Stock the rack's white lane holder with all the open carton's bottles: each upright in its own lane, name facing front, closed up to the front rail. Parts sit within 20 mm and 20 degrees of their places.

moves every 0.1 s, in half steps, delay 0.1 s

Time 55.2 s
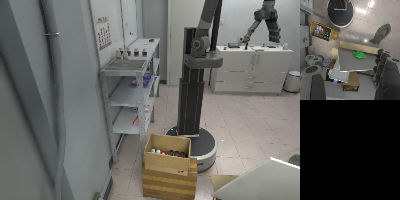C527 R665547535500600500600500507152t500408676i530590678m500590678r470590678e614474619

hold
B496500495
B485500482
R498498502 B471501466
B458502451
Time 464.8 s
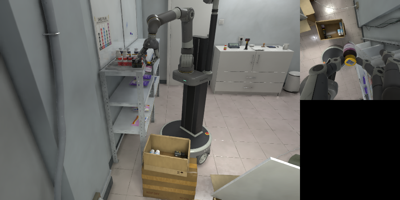C527 R495590593487599499408489537029t500474676i530595676m500526678r470595675e575516662

R447420592506466502500
R442432598506468502500
R438448603508468505500
R433468607508468505500
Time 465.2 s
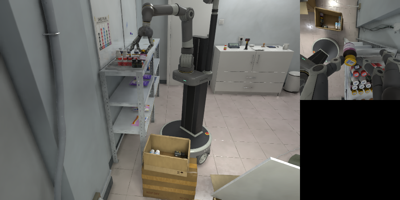C527 R483573613485599499402485512029t500474676i530595676m500526678r470595675e575516668

R431480609508470503500
R429488611508470503500
R429494611506470504500
R429496613506472504500
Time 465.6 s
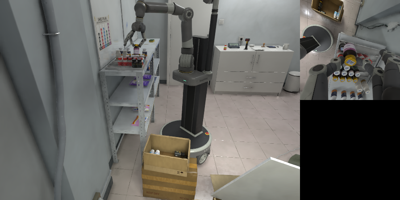C527 R468568637483599500402483487029t500474676i530595676m500526678r470595675e573516666

R433498611508472505500e460508449
R438502603508474505500
R442502596506476504500
R446504598506478504500
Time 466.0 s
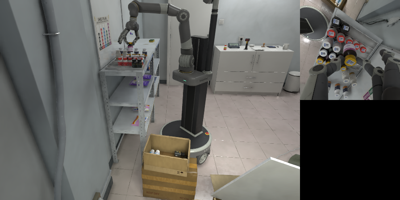C527 R453568660481598500408482466029t500474676i530595676m500526678r470595675e564518656

R446508598506478504500e433520483
R448510596506476504500e430524494
R448516598506476504500e429526510
R454520593506478504500e436524521
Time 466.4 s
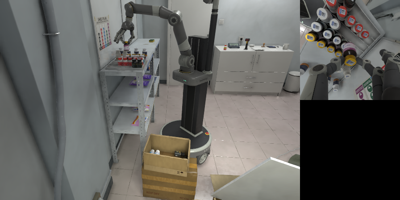C527 R442569682479598500416482449029t500474676i530595676m500526678r470595675e548523652

R466520572506482504500
R479516542504488502500
R493506515
hold
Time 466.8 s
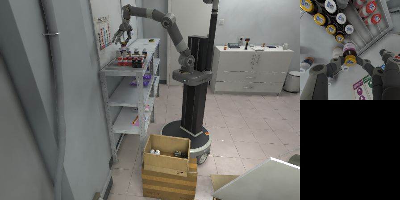C527 R434573698478597500424482438029t500474676i530595676m500526678r470595675e536527656

hold
hold
R500500500500500502500
R500502500
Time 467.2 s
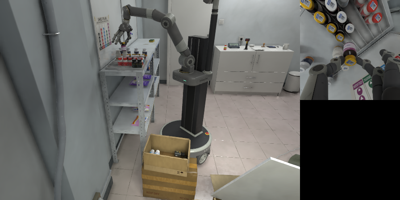C527 R434573698477597500424482438029t500474676i530595676m500526678r470595675e536527656

R500520500500500502500
R500546500500500506500
R500560498
R502562498
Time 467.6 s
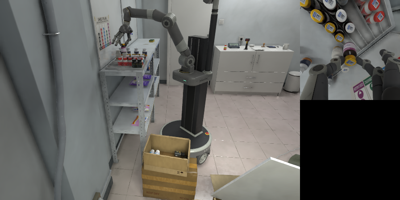C527 R433577698476597500424481437029t500474676i530595676m500526678r470595675e538526655

R500560498500500502500
R500554500
R502536502
R502522502
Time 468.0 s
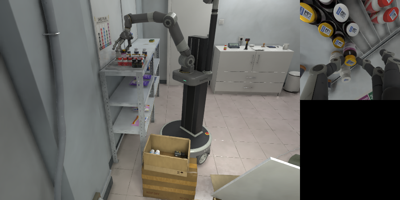C527 R433592698474596499425479438029t500474676i530595676m500526678r470595675e540525654

R502516506
R503514510e494504496
R504514506506500498500
R500516494512500499500
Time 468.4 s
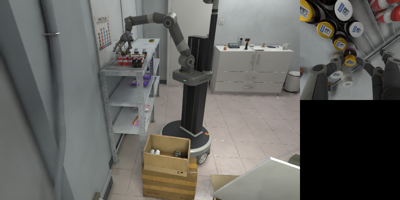C527 R434596700473596500425479438029t500474676i530595676m500526678r470595675e539526654

R500516480520500498500
R500512474526500496500
R500510476522500498500
R499506486512500499500
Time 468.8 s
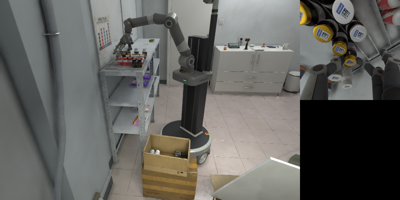C527 R434600697475596513424489435029t500474676i530595676m500526678r470595675e541526648

hold
hold
hold
hold
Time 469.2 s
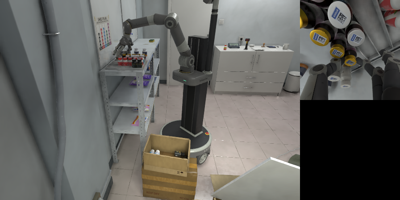C527 R434601695476595518424493435029t500474676i530595676m500526678r470595675e542526646

Rt500506499i500499500m500490497r500499501
Rt500502499m500496499r500500501
Rt500499500i500501500m500501500r500500499
Rt500498500i500501500m500502500r500500499
Rt500497500m500503500
Rt500496500m500504500r500501500
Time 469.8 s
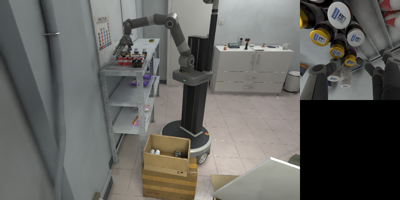C527 R434600695476595518424493435032t500472676i530596676m500528678r470594676e542526646

Rt500496500i500502499r500502499
Ri500514492m500501500r500514493
R500498500i500518489r500519489
R500476500i500522486r500522487
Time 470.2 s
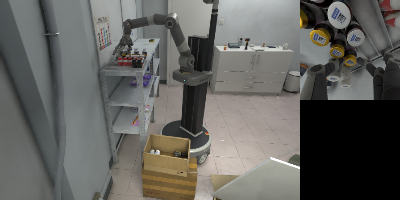C527 R434600695476595518424493435040t500468676i530603672m500531678r470603672e542526646

R502448498i500516489r500515490
R509432485502496498500i500511492r500509493
R517434463502492498500t500501500i500505495m500499500r500505496
R530458430504484496500i500503497r500504497
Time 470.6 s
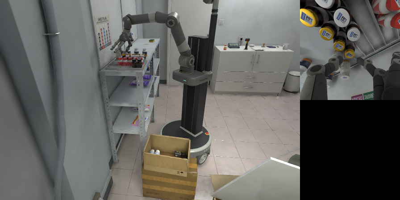C527 R435589693476595518426494433040t500467676i530623659m500531678r470621660e544525647

R544484401506476494500t500502500m500498500r500503498
R553498386509472493500i500503497e572476506
R557502384509472493500t500502500i500504496m500498500
R559504384509470491500i500503497
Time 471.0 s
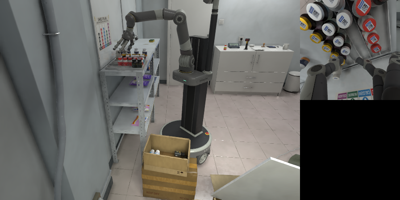C527 R445585672475595519439500421037t500469676i530620661m500529678r470624657e558520648

R562502383507470491500i500505496m500498500
R562502381507470491500t500501500i500503497
R564504381509470491500t500502500i500505496
R564504383509470491500i500505496m500499500
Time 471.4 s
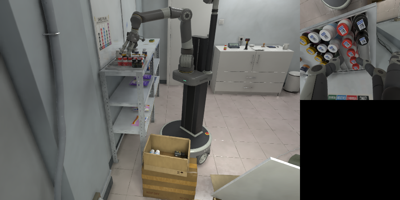C527 R458586646476595519459508409034t500470676i530621661m500527678r470625657e569517657

R564502383507470493500t500502500i500504496m500498500
R564504383507470493500
R562506383507470491500i500501499
R560508382507470491500t500501500
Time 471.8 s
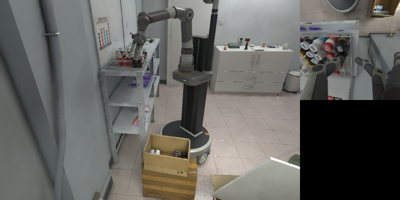C527 R470586624476595519478514403030t500472676i530624658m500526678r470625657e572516659

R560514380507470493500t500502500m500499500
R559526384507470493500t500501500
R555540390507470491500t500502500m500498500e509512433
R550558396507470493500t500501500
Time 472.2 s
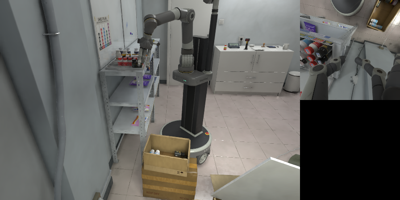C527 R485591595478595520505521402028t500473676i530625657m500525678r470625657e573517650

R548572402507470493500m500499500
R543586415507470493500
R536600427505468492500
R528614446505470492500
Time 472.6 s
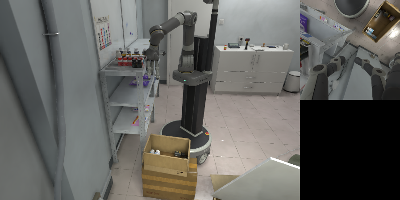C527 R495608574479595521528527408026t500474676i530625657m500523678r470625657e575521634

R519622463505472492500
R512626473505472492500e496528444
R512628477504472494500e495532441
R512628479502472494500e490534445
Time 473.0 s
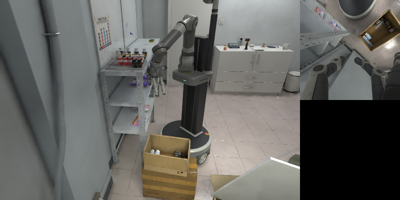C527 R499631567480595522547529417026t500474676i530625657m500523678r470625657e574528620

R512628479503472492500
R510628479503472492500
R510628477502472494500
R512628479504472494500
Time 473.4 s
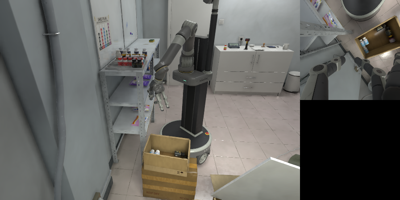C527 R502660561480595522565530430026t500474676i530625657m500523678r470625657e571537606

R512628479504472494500e479564438
R510630477502472494500e477570440
R512630477503472492500e474576446
R512628477503472492500e472582450
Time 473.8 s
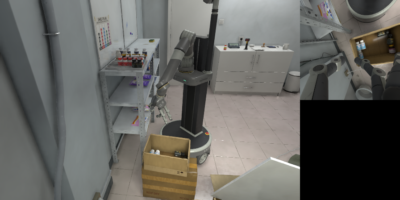C527 R506692556480595523581529449026t500474676i530625657m500523678r470625657e566552592

R510628477503472492500e474586452
R510628477502472494500e475590456
R510626479502474494500e475596462
R507620483502478494500e478596468
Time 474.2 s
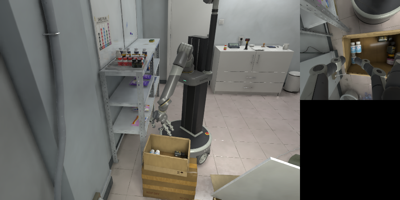C527 R508720551481595523591526468026t500474676i530625657m500523678r470625657e560572580

R505612488500484496500
R500602494
R498594498
R498588498
